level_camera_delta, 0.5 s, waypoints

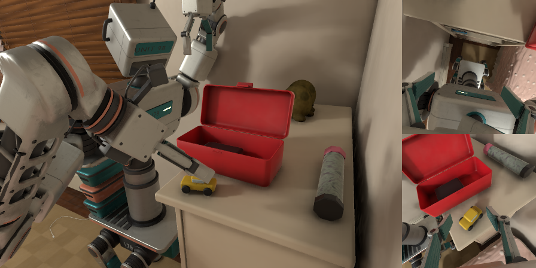R -32 225 403, 54 70 47, 62 5 -79, 81. L -8 63 888, 0 100 0, -49 0 -87, 144. Camera 635, -2 38 92, 100 5 0

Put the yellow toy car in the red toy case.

R496495506493570515500 L500500500
